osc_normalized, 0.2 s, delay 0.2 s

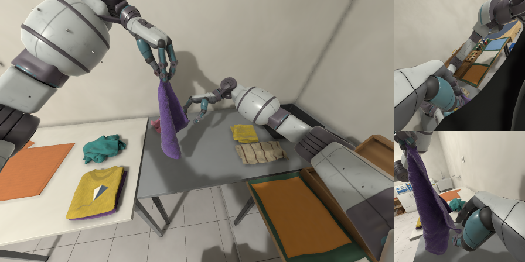R 751 -79 1012, -56 50 -66, 54 83 18, 32, tips 21 32 153, 30 84 154, 6 85 155. L 688 16 1250, -9 -15 -98, 52 84 -17, 0, tips 19 -49 154, 29 -62 155, 4 -61 154. Base. Head -10 42. Camera 213 -15 1414, 73 -13 -67, -17 -98 0

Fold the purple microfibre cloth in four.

[-0.021, 0.021, -0.008, 0.000, 0.000, 0.000, 0.46, 0.000, 0.000, 0.000, 0.000, 0.000, 0.000, 0.000, 0.000, 0.000, 0.000, 0.000, 0.000, 0.000, 0.000, 0.000, 0.99, 0.000, 0.000, 0.000, 0.000, 0.000, 0.000, 0.000, 0.000, 0.000, 0.000, 0.000, 0.000, 0.000, 0.000]
